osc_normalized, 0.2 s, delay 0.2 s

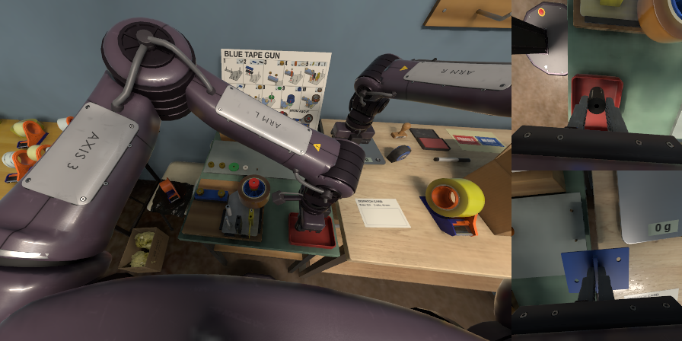R 584 -257 979, 0 0 -100, 0 -100 0, 5. L 329 -113 941, 0 0 -100, 100 -1 0, 27. Base. Head 6 53. Camera 131 5 1437, 60 6 -80, 10 -100 0

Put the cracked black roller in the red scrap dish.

[0.000, 0.000, 0.000, 0.000, 0.000, 0.000, 1.00, -0.003, 0.001, -0.040, 0.000, 0.000, 0.000, 0.70, 0.000, 0.000, 0.000, 0.000, 0.000]
